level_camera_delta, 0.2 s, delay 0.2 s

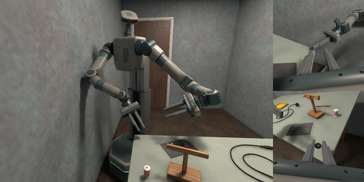R 22 434 717, 48 58 -66, -88 33 -35, 24. L 175 333 712, -91 40 14, -9 -51 85, 39. Camera 503, 0 27 96, 100 1 0

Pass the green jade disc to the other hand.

R513472495520517471497 L500500500
